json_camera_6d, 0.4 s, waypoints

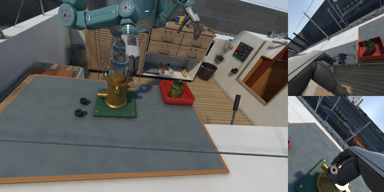R -56 -105 566, -19 76 63, 20 65 -73, 25, tips 15 26 124, 25 66 126, 7 67 125. L 258 -369 804, -19 75 63, -73 -54 43, 96, tips 15 12 123, 21 -106 124, 4 -106 125. Base. Camera 464, 19 -75 -63
{"right": {"position": [-0.056, -0.105, 0.566], "rotation": [0.961, 0.014, 0.276, 0.200, 0.654, -0.729], "gripper": 0.025, "thumb": [0.015, 0.026, 0.124], "index": [0.025, 0.066, 0.126], "middle": [0.007, 0.067, 0.125]}, "left": {"position": [0.258, -0.369, 0.804], "rotation": [-0.658, 0.379, -0.651, -0.729, -0.535, 0.426], "gripper": 0.096, "thumb": [0.015, 0.012, 0.123], "index": [0.021, -0.106, 0.124], "middle": [0.004, -0.106, 0.125]}, "base": [0.000, 0.000, 0.000]}

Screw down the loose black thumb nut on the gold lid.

{"right": {"position": [-0.056, -0.104, 0.567], "rotation": [0.475, -0.487, 0.733, 0.859, 0.436, -0.267], "gripper": 0.035, "thumb": [0.015, 0.022, 0.124], "index": [0.025, 0.072, 0.126], "middle": [0.007, 0.071, 0.125]}, "left": {"position": [0.258, -0.369, 0.804], "rotation": [-0.658, 0.379, -0.650, -0.729, -0.535, 0.426], "gripper": 0.096, "thumb": [0.015, 0.012, 0.123], "index": [0.021, -0.106, 0.124], "middle": [0.004, -0.106, 0.125]}, "base": [0.000, 0.000, 0.000]}
